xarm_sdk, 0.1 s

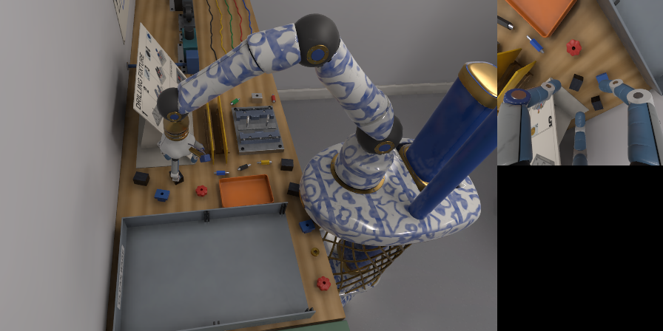R 571 -84 129, 3 -11 -99, 96 29 0, 66, tips 0 -41 147, 35 21 147, -35 21 146. Base. Camera 534 523 910, -16 -59 -79, -98 17 7
arm.set_servo_cartesian([571.3, -83.5, 129.1, -179.7, 6.3, 107.0])
arm.set_gripper_position(393)
arm.move_thumb(0.0, -41.3, 146.7)
arm.move_index(35.1, 20.6, 146.8)
arm.move_middle(-35.1, 20.5, 146.5)
base.move(0.0, 0.0, 0.0)

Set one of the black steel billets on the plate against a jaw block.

arm.set_servo_cartesian([611.3, -63.6, 128.9, -177.9, 6.4, 123.2])
arm.set_gripper_position(392)
arm.move_thumb(0.0, -42.1, 146.5)
arm.move_index(34.9, 20.5, 147.0)
arm.move_middle(-35.1, 20.6, 146.5)
base.move(0.1, -0.1, 0.0)
